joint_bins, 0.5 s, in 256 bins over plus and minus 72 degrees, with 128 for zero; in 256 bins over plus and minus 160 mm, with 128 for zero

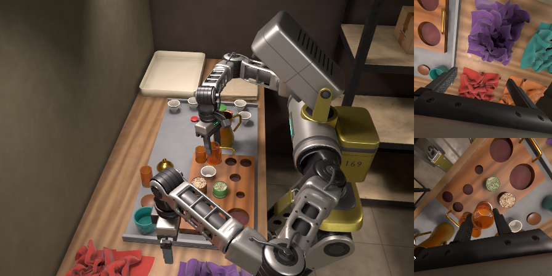R joints 86 35 -80 114 -82 95 -70, 353 -85 199, -12 8 -99, 50 87 1, 43. L joints 107 68 -96 103 -81 98 -144, 420 340 252, 0 0 -100, 0 100 0, 110. Torso joints 374. Base. Camera 274 881 1063, 8 -76 -65, -99 -10 0

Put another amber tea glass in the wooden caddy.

115 162 126 156 119 125 98 86 128 128 128 128 128 128 128 255 128 128 128 128
